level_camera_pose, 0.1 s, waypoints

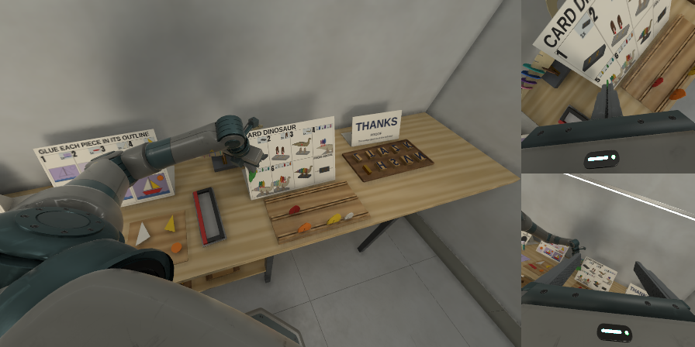R 477 130 61, -54 7 84, 82 -21 54, 128. L -33 577 517, 18 93 33, 88 0 -47, 2. Base. Head 27 49. Camera 776, 0 76 65, 100 0 0
R619532265446507584582479554128 L492644379518593533588500453002 B500500500 E500500

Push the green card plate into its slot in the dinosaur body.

R619532265447507584582479554128 L471639391505593537599500487000 E498497
